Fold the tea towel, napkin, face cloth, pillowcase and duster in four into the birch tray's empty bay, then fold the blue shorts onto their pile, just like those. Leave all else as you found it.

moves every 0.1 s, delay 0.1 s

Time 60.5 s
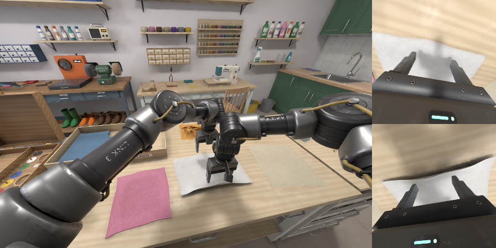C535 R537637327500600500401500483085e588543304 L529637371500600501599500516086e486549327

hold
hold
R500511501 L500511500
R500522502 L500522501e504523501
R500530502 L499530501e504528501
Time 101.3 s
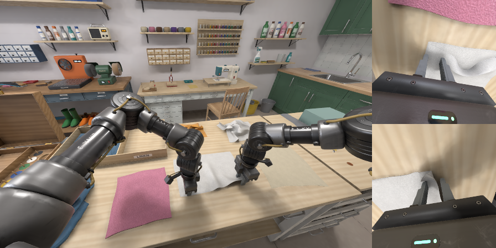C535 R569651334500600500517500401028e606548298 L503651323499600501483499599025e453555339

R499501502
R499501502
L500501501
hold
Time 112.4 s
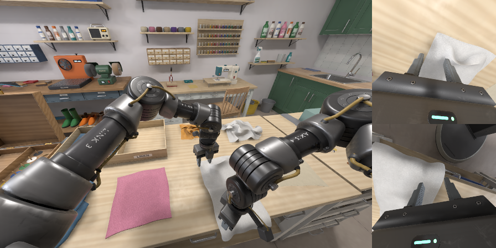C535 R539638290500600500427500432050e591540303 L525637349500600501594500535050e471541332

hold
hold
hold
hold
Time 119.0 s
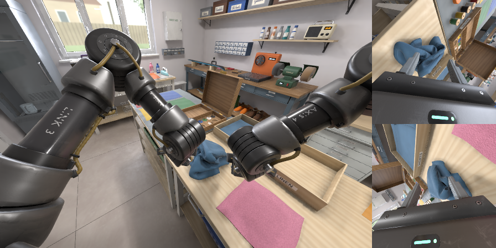C535 R553612337517571568484570431070e580517293 L505612349517571568517430569070e460517323

B455500500
B447500500
R500499499 B441500500
B436500500
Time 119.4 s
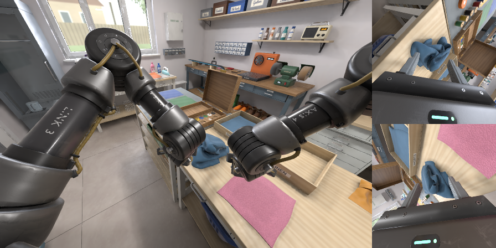C535 R553612337517571568484571431070e581517296 L505612349517571568517430569070e461517325

B433500500
B429500500
B429500500
B429500500
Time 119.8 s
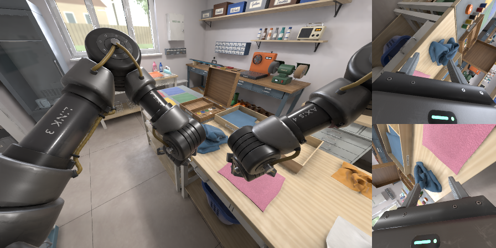C535 R553612337517571569484571431070e581517296 L505612349517571568517430569070e461517325

B431500500
B433500500
B438500500
B443500500
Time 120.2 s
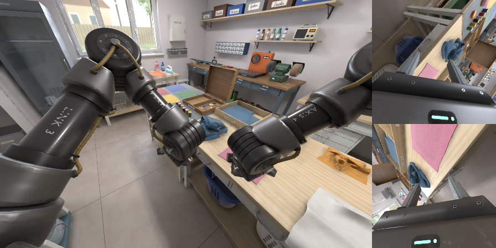C535 R554612338517571569484571431070e581517297 L505612349517571568517430569070e461517326

B451500500
B459500500
B467500500
B476500500
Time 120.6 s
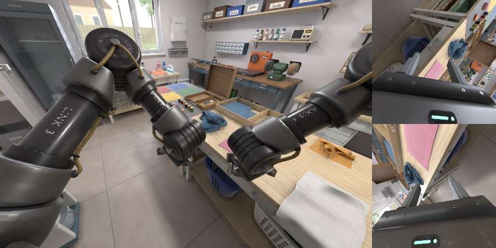C535 R554612338517571569484571431070e581517297 L505612350517571568517429569070e461517327

B487500500
B496500498
B500500491
B500500479
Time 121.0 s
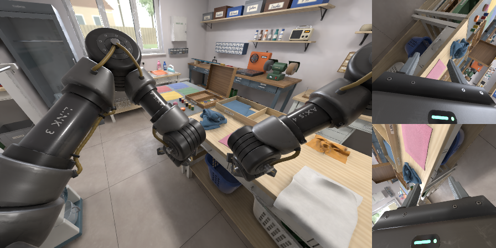C535 R554612338517571569484571431070e582517296 L505612349517571568517430569070e462517326

B500500466
R502499497 L502499497 B500500455
B500500445
L502500500 B500500436
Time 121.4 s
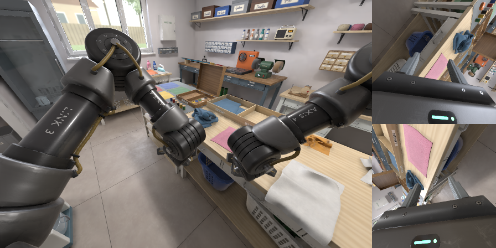C535 R554612337517571569484571431070e582517296 L505612349517571568517430569070e462517326

R501500500500501500500 B500500430
B500500425
B500500420
L501499498 B500500419
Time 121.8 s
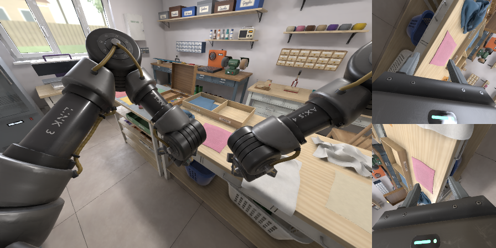C535 R554612337518571568483571431070e581517296 L505612349517571568517430569070e462517325

R501500499 B500500419
B500500423
B500500427
B500500434
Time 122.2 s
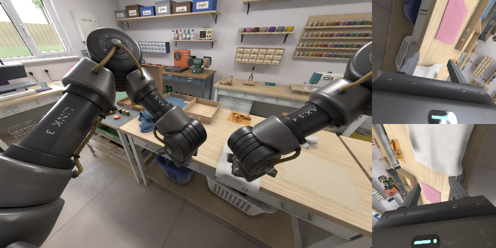C535 R554612337518571568483571431070e581517296 L505612349517571568517430569070e462517325

B500500441
R499500500 L499500500 B500500451
B500500463
R498500501 L498500500 B500500475
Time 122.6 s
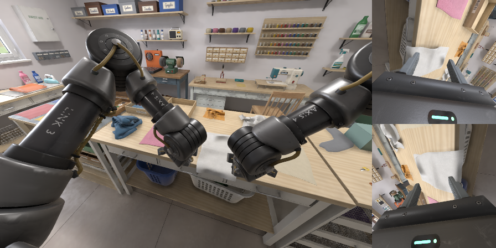C535 R554612337517571569483571431070e581517295 L505612349517571568517430569070e463517326

B500500487
R497499501500499500500 L497499500
hold
L499500500
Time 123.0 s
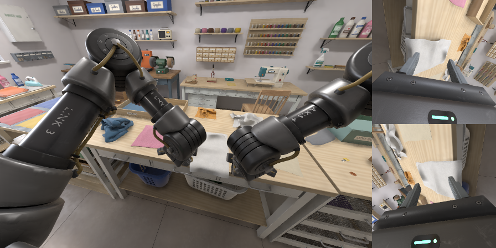C535 R553612337517571569483571431070e581517296 L505612349517571568517430569070e461517326

hold
hold
R500503500501499501503 L500502499500501499500
R498516498503495504500 L502516497501505495500
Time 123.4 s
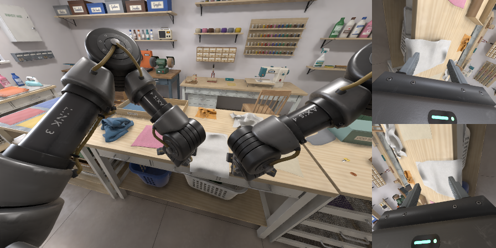C535 R553612338516570569484571432070e582518296 L505612349518571568517430569070e461517326

R496532496506490508500 L504532495502510490503
R495541495508487511500 L506542494503514487500
R495541495508487511500 L507541494503514487505
R496532495506489509500 L505532494502511490500
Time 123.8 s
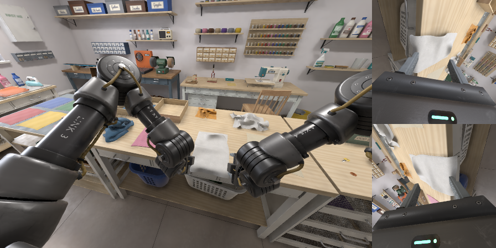C535 R551626336497565576485575436073e596537300 L507626347539565565517425564075e451536336

R497522495505492506500 L503521494502508492500
R497515495504494505503e562558473 L503515494501506494500e434556506
R495515495503495505500 L503515494501506494500e430562498
R496513498504495505500 L503514497501506494500e428570488
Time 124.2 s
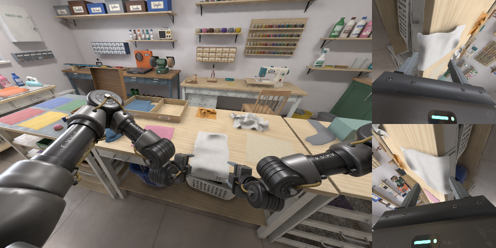C535 R550635334486560579485577438076e620561291 L508635345550560562516423562075e427560340

R499514501505496503500 L502515501503504495500e436577480
R502515505506498500500 L503517504505502497500e453578475
R501517507507499499500 L505520505507501498500e470578471
R499521508508499499500 L505526506507501497500e485577468
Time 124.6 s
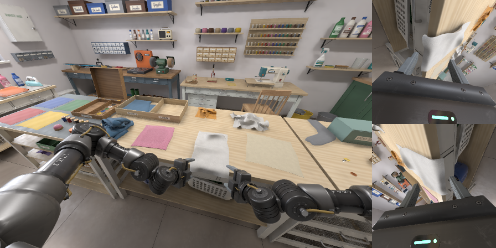C535 R550641335483556581485580442076e632583277 L509641345554556563515420558075e411581335

R501526509509499499500 L504531509508500497500e498568470
R502528510510500498500 L505534510510500497500e509556475
R501529510510500498500 L506534509510500497500e514543481
R501520512508500499500 L506523510508500498500e512524490
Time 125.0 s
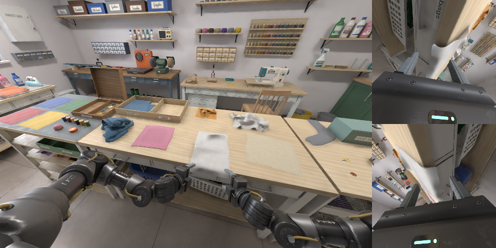C535 R551652337484548586488586450076e629606267 L511655348556548568513414550075e409607324

R502508514 L505509512
R503500515 L505500514
R503499514 L504499514
R503499513 L503499514
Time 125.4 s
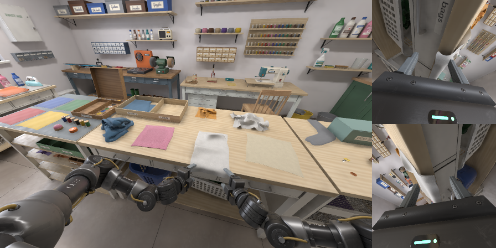C535 R552656343484543589488588455076e626610267 L513659353556544570512412545075e412612322

R503499514 L503499514
R503499514 L503500514
R503499514 L503500513
R503500509 L502500509
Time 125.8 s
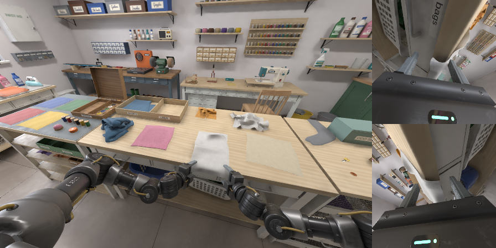C535 R553655348484543589488588455076e627608269 L514659358556543570512412545075e412610324

L501499504
hold
hold
hold
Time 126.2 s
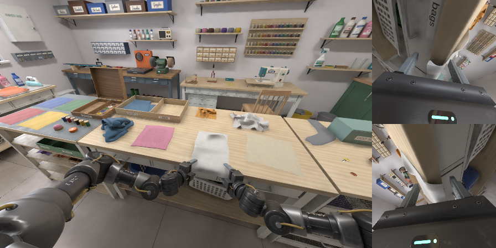C535 R553656350484543589488588455076e627607269 L515658360556543570512412545075e412609324

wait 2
R499498500500500500494 L500497499500500500495
R499496499500500500489 L500493499500500500490e499494503
R499495499 L500490499e499492504
R500495499500500500488 L500490499500500500485
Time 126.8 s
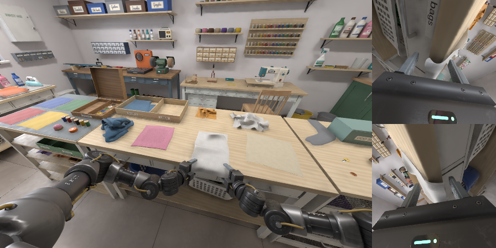C535 R553655349484543589488588455065e627607269 L514657359556544570512412545067e412608325

R500495499 L500491499
R500495499500500500496 L500492499500500500496
R499496498 L500493497
R499496497500500500496 L499495496500500500497
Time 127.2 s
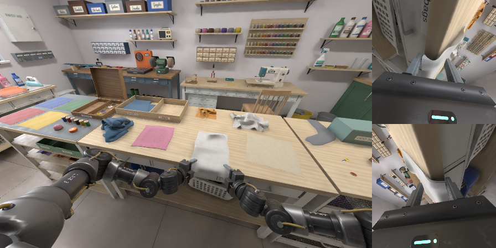C535 R553653349484543589488588455056e627606269 L514654359556544570512412545055e412606326

R499496497 L499496495
R500496497500500500496 L499496495500500500495
R499496497 L499496495
R499497497500500500496 L498496496500500500496
